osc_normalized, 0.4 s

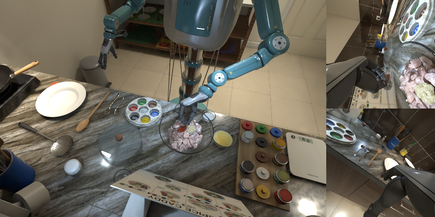R 382 -405 103, 0 0 -100, 100 0 0, 96, tips 15 -12 123, 21 106 124, 4 106 125. L 598 188 134, 61 20 -77, -58 77 -26, 0, tips 16 -40 124, 25 -53 125, 6 -53 125. Base. Camera 1050 316 796, -55 -30 -78, -47 88 -1

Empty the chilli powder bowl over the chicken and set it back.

[0.000, 0.000, 0.000, 0.000, 0.000, 0.000, -1.00, 0.000, 0.000, 0.000, 0.000, 0.000, 0.000, 0.000, 0.000, 0.000, 0.001, 0.010, -0.006, 0.380, -0.138, -0.210, 0.99, 0.000, 0.000, 0.000, 0.000, 0.000, 0.000, 0.000, 0.000, 0.000, 0.000, 0.000, 0.000]
